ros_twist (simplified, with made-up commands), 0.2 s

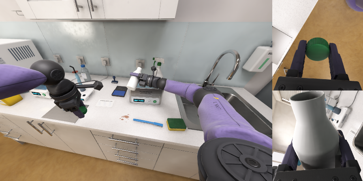R 512 -325 231, 88 48 0, 25 -45 -86, 53. L 420 -15 219, 10 -12 -99, -94 31 -13, 34. Camera 102 -54 499, 65 -46 -60, -58 -82 0

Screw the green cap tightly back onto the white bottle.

right_twist: {linear: {x: -0.041, y: 0.155, z: -0.001}, angular: {x: -0.51, y: -0.30, z: -0.01}}
right_gripper: {position: 0.047}
left_twist: {linear: {x: 0.000, y: 0.000, z: 0.000}, angular: {x: 0.00, y: 0.00, z: 0.00}}
left_gripper: {position: 0.027}
